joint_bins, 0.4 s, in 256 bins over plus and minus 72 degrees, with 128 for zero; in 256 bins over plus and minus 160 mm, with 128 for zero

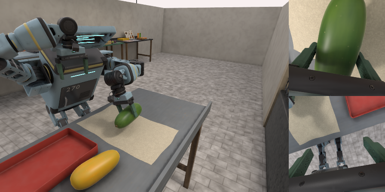R joints 160 39 -85 106 -53 107 -105, 399 -167 304, 0 0 -100, 0 -100 0, 110. L joints 126 5 -86 80 70 -97 -11, 594 -5 89, 35 15 -93, -93 -9 -36, 82. Torso joints 322. Base. Camera 1122 -524 541, -58 70 -42, 76 65 3

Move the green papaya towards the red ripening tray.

128 128 128 128 128 128 128 255 124 128 126 129 124 131 129 166 128 128 128 128
